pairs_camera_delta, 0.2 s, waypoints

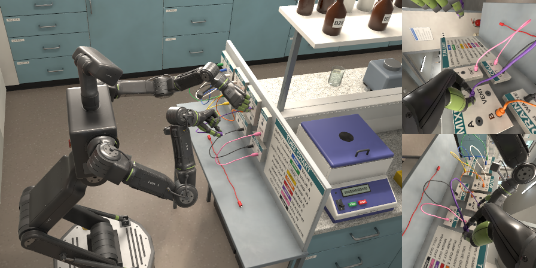R 69 -6 1691, 74 60 31, 19 -62 76, 2, tips 15 34 124, 16 57 126, 7 45 62, -10 42 56, -22 41 51. L 196 -111 1821, 70 33 63, -32 -64 70, 1, tips 15 -36 124, 16 -59 126, 7 -45 62, -10 -42 56, -22 -41 51. Base. Camera 1373, 7 -75 -66

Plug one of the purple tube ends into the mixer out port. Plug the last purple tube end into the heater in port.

R: position x=+0 y=+0 z=+0 grip=-2 thumb thumb_x=+2 thumb_y=+14 thumb_z=-4 index index_x=+2 index_y=-14 index_z=-5 middle middle_x=+0 middle_y=+0 middle_z=+0 ring ring_x=-1 ring_y=+0 ring_z=+0 little little_x=+0 little_y=+0 little_z=+0 | L: position x=+4 y=-1 z=+2 rotation rx=-0.1 ry=+0.9 rz=+0.9 grip=-1 thumb thumb_x=+2 thumb_y=-14 thumb_z=-5 index index_x=+2 index_y=+14 index_z=-5 middle middle_x=+0 middle_y=+0 middle_z=+0 ring ring_x=+0 ring_y=+0 ring_z=+0 little little_x=+1 little_y=+1 little_z=+0 | base forward=+0 left=+0 turn_left=+0.0
